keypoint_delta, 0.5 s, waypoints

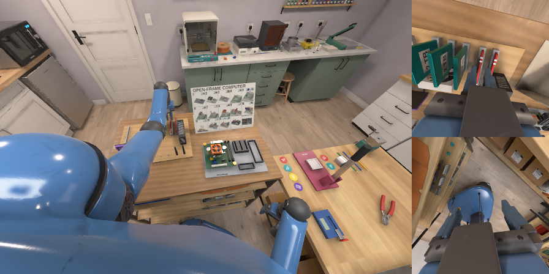R 318 754 96, 0 100 0, 82 0 -58, 94. L -248 658 679, 0 100 0, 98 0 17, 19. Base. Head 20 52. Camera 1596, 0 79 61, 100 0 0

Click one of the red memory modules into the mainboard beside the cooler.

R500506499 L500506500500499500500499501 B500500500 E499500
